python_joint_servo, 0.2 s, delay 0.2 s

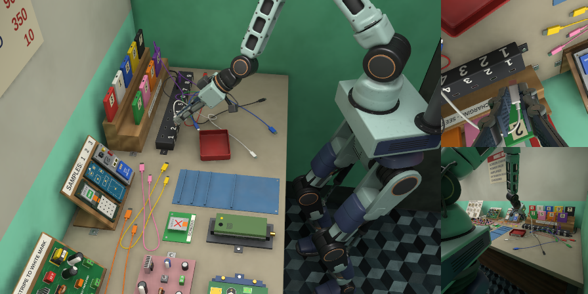R joints 41 41 29 124 19 -28 -22, 602 -142 123, 69 -14 -71, 34 93 15, 15. Torso joints 398. Base. Camera 667 921 1044, -13 -69 -71, -98 18 0
arm.servo_j([0.718, 0.719, 0.515, 2.161, 0.323, -0.482, -0.390])
arm.gripper.move(0.015)
torso.move(0.398)
base.move(0.000, 0.000, 0.000)

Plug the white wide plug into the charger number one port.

arm.servo_j([0.516, 0.855, 0.378, 2.014, 0.384, -0.594, -0.511])
arm.gripper.move(0.000)
